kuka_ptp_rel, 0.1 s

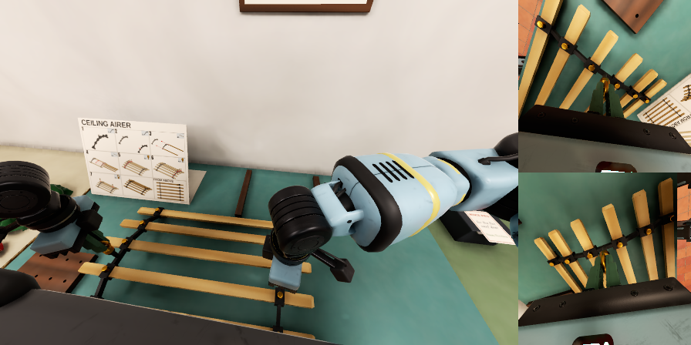R joints 116 17 -99 126 89 -81 -153, 305 -24 142, 0 0 -100, -99 14 0, 7. L joints 86 97 -72 135 87 -82 153, 299 417 144, 0 -1 -100, 91 41 0, 7. Torso joints 444. Base. Head 8 44. Camera 174 11 561, 71 10 -69, 14 -99 0

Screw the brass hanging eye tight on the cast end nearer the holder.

R: PTP_REL {A1 -0.14, A2 0.05, A3 0.17, A4 0.03, A5 -0.07, A6 -0.16, A7 10.25}
R: GRIP(5.8)
L: PTP_REL {A1 2.39, A2 -0.13, A3 -2.16, A4 0.00, A5 -0.10, A6 -0.44, A7 -10.98}
L: GRIP(5.8)
